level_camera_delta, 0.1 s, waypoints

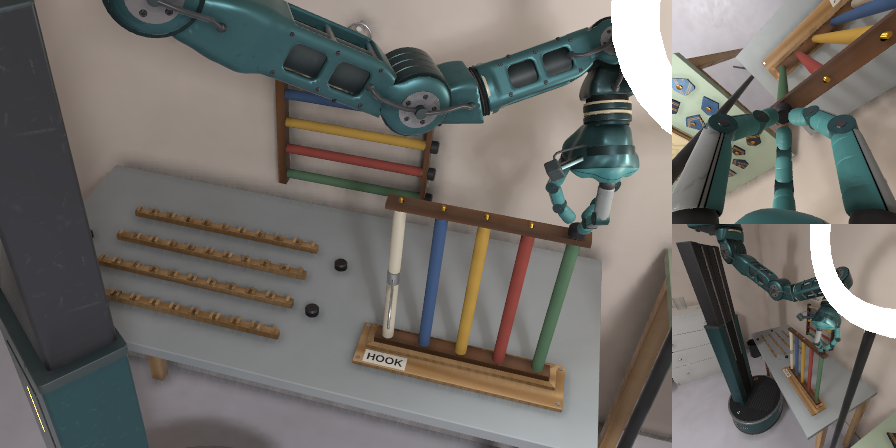R 364 679 829, 0 100 1, -7 -1 100, 14, tips 0 -16 151, 13 8 151, -13 7 151. Base. Camera 1759, 1 64 76, 100 -2 0

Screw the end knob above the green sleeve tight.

R499500500500467500509t500495501i504502501m495503501 B500500500
